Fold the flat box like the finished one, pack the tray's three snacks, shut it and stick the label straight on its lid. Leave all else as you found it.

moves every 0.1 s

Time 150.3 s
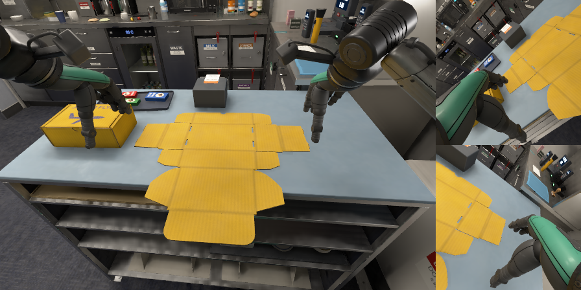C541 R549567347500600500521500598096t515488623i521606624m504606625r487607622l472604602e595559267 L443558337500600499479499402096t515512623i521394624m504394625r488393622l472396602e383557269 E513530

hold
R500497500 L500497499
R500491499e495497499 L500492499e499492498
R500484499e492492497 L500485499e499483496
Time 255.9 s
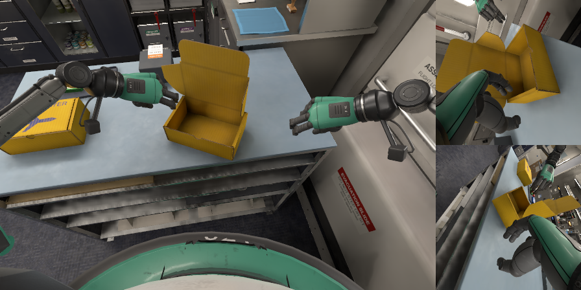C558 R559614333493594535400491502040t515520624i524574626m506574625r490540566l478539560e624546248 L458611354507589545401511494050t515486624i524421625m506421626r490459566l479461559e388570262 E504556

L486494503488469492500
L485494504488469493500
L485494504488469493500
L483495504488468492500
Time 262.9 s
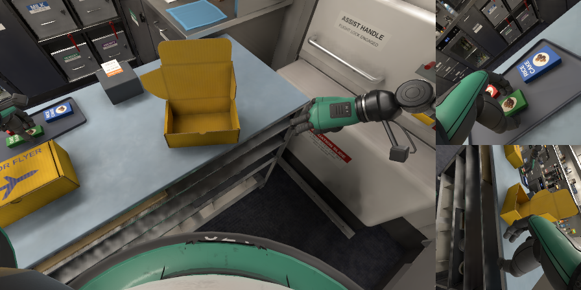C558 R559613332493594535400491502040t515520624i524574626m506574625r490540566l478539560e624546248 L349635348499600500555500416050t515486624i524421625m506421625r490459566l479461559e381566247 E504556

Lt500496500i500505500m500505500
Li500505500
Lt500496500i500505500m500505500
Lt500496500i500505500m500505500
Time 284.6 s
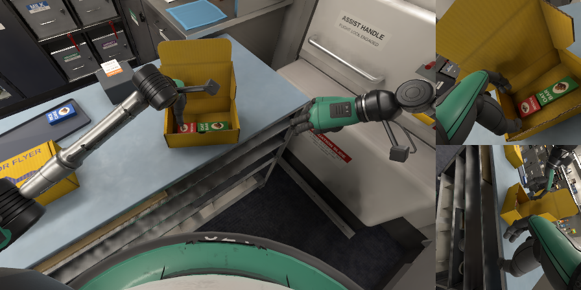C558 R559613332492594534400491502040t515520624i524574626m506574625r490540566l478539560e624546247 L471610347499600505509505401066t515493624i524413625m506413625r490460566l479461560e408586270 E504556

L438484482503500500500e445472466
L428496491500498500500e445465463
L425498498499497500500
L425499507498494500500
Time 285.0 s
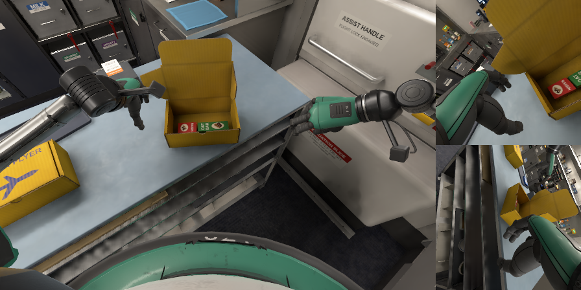C558 R559613332493594535400491502040t515520624i524574626m506574625r490540566l478539560e625546248 L449606343499600508510508401071t515497625i524410625m507411625r490460566l479461560e387572256 E504556

L426499514498490500500
L430501519498488499500
L432502522498487499500
L433502524498486500500
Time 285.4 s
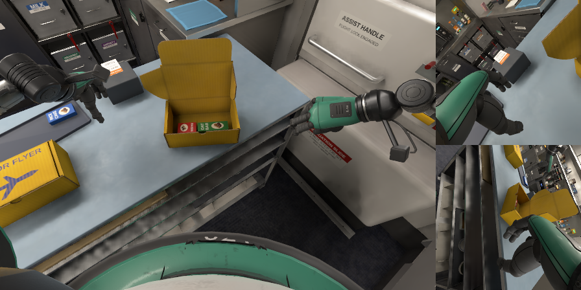C558 R559613332493594535400491502040t515520624i524574626m506574625r490540566l478539560e624546248 L419606349500600505523505403071t515497625i524410625m507411625r490460566l479461560e378560250 E504556

L434502524498486500500
L434501524498486500500
L434501524499486500500
L434502524499486500500
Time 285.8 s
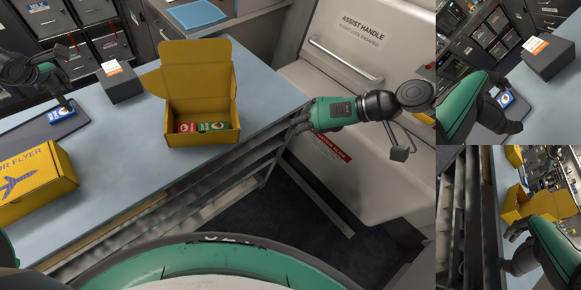C558 R559613332493594535400491502040t515520624i524574626m506574625r490540566l478539560e625546248 L388607360500600502544502410071t515497625i524410625m507411625r490460566l479461560e379560253 E504556

L436505523499487500500
L448514519499490500500
L464524514499492501500
L482529507
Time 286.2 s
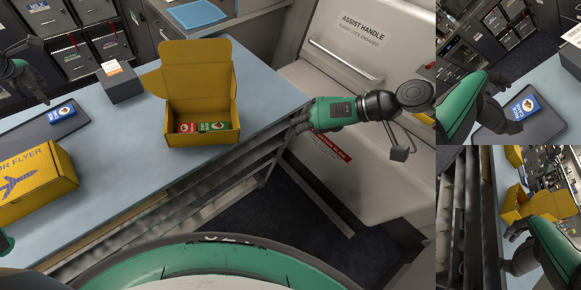C558 R559613332493594535400491502040t515520624i524574626m506574625r490540566l478539560e625546248 L367612367501600500557499418071t515497625i524410625m507410625r490460566l479461560e384564262 E504556

L494525503
L500515500
hold
L501501499
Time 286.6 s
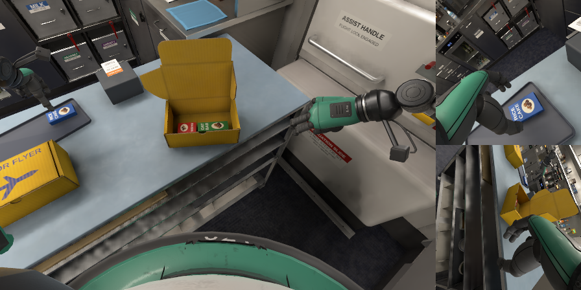C558 R559613332493594535400491502040t515520624i524574626m506574625r490540566l478539560e624546248 L365619368500600500558500419071t515497625i524410625m507411625r490460566l479461560e385566263 E504556

L501501500
hold
L501506501
L501518501500499500500
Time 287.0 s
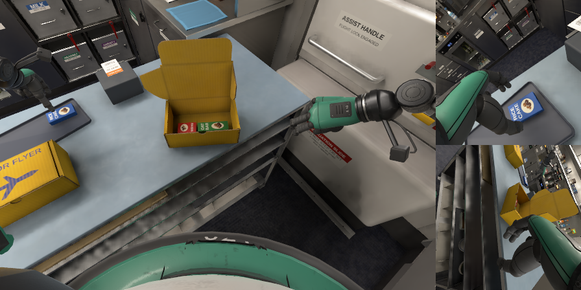C558 R559613332493594535400491502040t515520624i524574626m506574625r490540566l478539560e624546248 L365620368500600500558500419071t515497625i524410625m507410625r490460566l479461560e386566263 E504556

L501529501
L501534500
L500530500
L501523500
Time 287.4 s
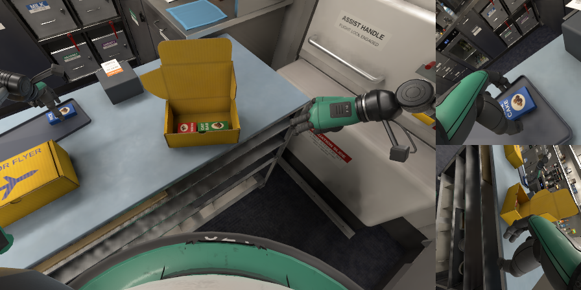C558 R559613332493594535400491502040t515520624i524574626m506574625r490540566l478539560e625546248 L366632368500600500559500419071t515497625i524410625m507411625r490460566l479461560e389571264 E504556

L500512500
hold
L500500500
Lt500499500i500504500m500503500
L500500500500500499500t500496500i500506500m500505500
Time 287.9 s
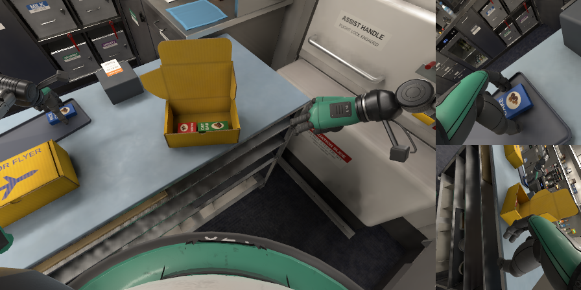C558 R559613332493594535400491502040t515520624i524574626m506574625r490540566l478539560e624546248 L366635368500600500559500419071t515496625i524411625m507411625r490460566l479461560e390572265 E504556

Lm500505500
Li500505500m500505500
Lt500497500i500505500m500505500
Lt500497500i500505500m500505500
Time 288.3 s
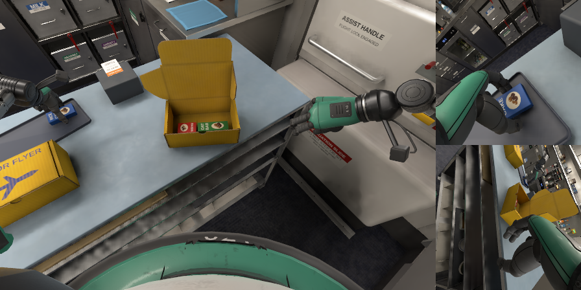C558 R559613332493594535400491502040t515520624i524574626m506574625r490540566l478539560e624546248 L366635368500600500559500419060t515493625i524418625m506417625r490460566l479461560e390572265 E504556

Lt500497500i500505500m500505500
Lt500497500i500505500m500505500
Lt500496500i500505500m500505500
Lt500496500i500505500m500505500
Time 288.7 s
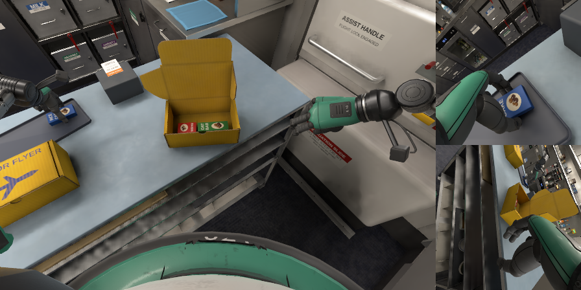C558 R559613332493594535400491502040t515520624i524574626m506574625r490540566l478539560e624546248 L366635368500600500559500419050t515489625i524424625m506423625r490460566l479461560e390572265 E504556

Lt500496500i500505500m500505500
Lt500501500i499500500m500502500
Lt500495500i500501500l500500499
Lt501490499i500502499m500502499r500500497l500500497
L500498500t501489499i500504499
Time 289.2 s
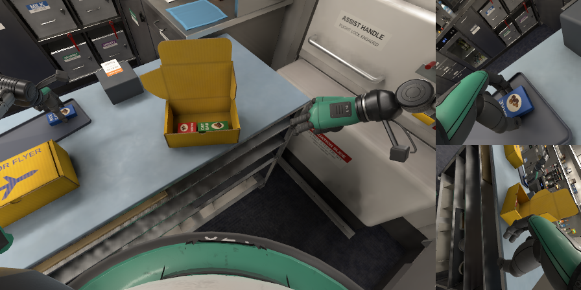C558 R559613332493594535400491502040t515520624i524574626m506574625r490540566l478539560e624546248 L366635368500600500559500419047t515488625i524426625m506426625r490460566l479461559e390572265 E504556

L500489500t500490499i499506499m500505499r500500497
L500476500r500500497l501499498e491489497
L500461500r500500497l501499498
L500452499l501499498
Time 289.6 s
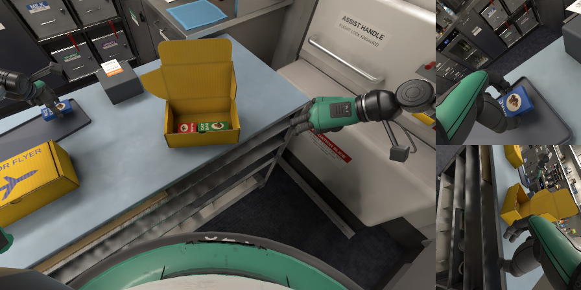C558 R559613332493594535400491502040t515520624i524574626m506574625r490540566l478539560e625546248 L366627368500600500559500419045t515486625i523427625m507426625r490460562l479460556e387569264 E504556

L500456499t501491499r500500497l500500498
L500467499
L500482500r500499497l500500498
hold
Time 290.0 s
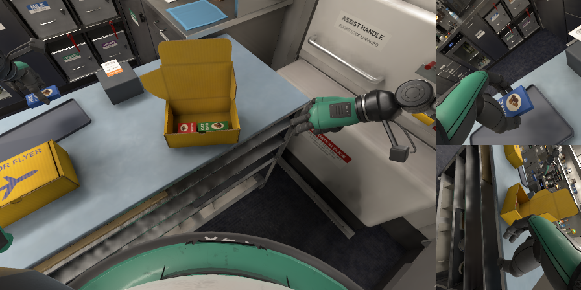C558 R559613332493594535400491502040t515520624i524574626m506574625r490540566l478539560e624546248 L366614368500600500559500419045t515486624i523427625m507426625r490460559l479460554e384564263 E504556

hold
Lr499499498l500499498
hold
L501493500
